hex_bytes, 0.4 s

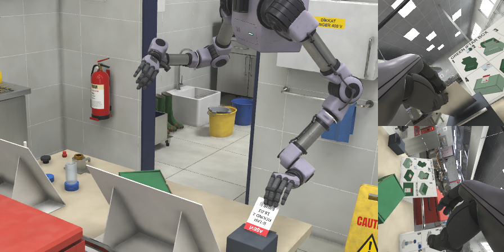R -170 475 1994, -51 74 -43, 33 -29 -90, 49, tips 15 15 124, 23 79 126, 5 79 125, -14 80 122, -35 80 109. L 277 709 1467, -44 62 -65, 35 79 51, 0, tips 15 -42 123, 21 -53 125, 5 -52 125, -11 -49 122, -29 -50 109. Base. Camera 857, 1 30 95, 100 -4 0

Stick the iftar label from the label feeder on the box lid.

8008008008008008007E28008008008008008008008008008008008008008008008026C9621800800800FFF80080080080080080080080080080081C7F0800800800800800800
